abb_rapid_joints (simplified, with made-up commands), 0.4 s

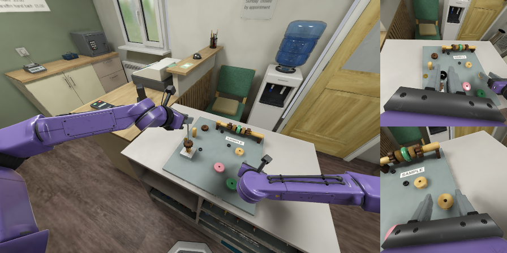R joints 103 58 54 140 -10 114 82, 455 -258 66, 69 -39 -61, -49 -87 0, 56. L joints 113 50 81 120 57 53 32, 544 41 266, 64 -51 -57, -62 -78 0, 20. Torso joints 744. Base. Camera 133 5 606, 73 5 -68, 6 -100 0
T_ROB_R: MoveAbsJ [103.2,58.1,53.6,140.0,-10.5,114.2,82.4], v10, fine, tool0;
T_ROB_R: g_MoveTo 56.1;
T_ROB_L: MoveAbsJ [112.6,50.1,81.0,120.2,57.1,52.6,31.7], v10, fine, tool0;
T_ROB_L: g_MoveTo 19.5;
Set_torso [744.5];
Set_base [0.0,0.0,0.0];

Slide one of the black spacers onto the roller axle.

T_ROB_R: MoveAbsJ [103.2,58.2,53.5,140.0,-10.5,114.1,82.4], v10, fine, tool0;
T_ROB_L: MoveAbsJ [111.8,50.1,80.4,120.6,55.5,51.9,33.0], v30, fine, tool0;
T_ROB_L: g_MoveTo 0.0;
